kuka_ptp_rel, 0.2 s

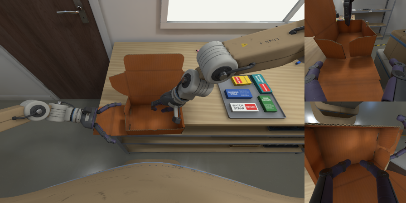R joints 94 15 -113 111 -46 -15 91, 350 -31 905, 15 37 -92, -1 93 38, 21, tips 0 -19 146, 0 19 147. L joints 40 52 -79 86 -29 37 116, 320 154 849, 0 -93 -37, -100 0 0, 126, tips 0 90 136, 0 -87 138. Torso joints 546. Base. Head 0 58. Camera 87 1 1400, 52 0 -85, 0 -100 0

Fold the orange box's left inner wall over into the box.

R: PTP_REL {A1 -6.37, A2 -1.31, A3 -1.30, A4 -5.99, A5 6.04, A6 -1.13, A7 -6.51}
R: GRIP(20.7)
L: PTP_REL {A1 3.96, A2 0.58, A3 0.98, A4 -1.03, A5 -3.33, A6 2.03, A7 1.59}
L: SET_index({index_x 0.0, index_y -1.8, index_z -0.5})
